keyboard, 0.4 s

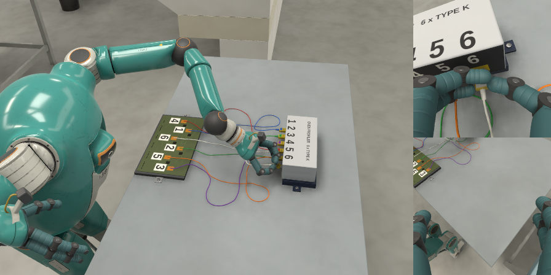R -317 655 536, 64 64 42, 53 3 -85, 126, tips 0 -75 146, 12 74 147, -12 74 147. L 171 876 936, 77 63 -13, -37 28 -89, 4, tips 0 14 130, 12 1 126, -12 -15 132. Base. Camera 923, -3 63 78, 100 5 0

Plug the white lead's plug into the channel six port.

L> a4 f1 i1 e2 l4 z14 thumb 0 3 0 index 0 -14 4 middle 0 -1 -1
